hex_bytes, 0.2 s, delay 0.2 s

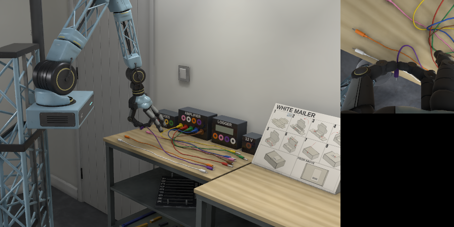R -129 660 2169, 13 99 11, 95 -9 -29, 0, tips 0 -12 158, 30 102 173, 0 9 160, -30 102 173. Base. Camera 757, 0 26 97, 100 -1 0

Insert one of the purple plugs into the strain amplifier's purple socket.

7E58C67E187E82849EFFF8008117F48007E980F8007E87F58007EB801800800800
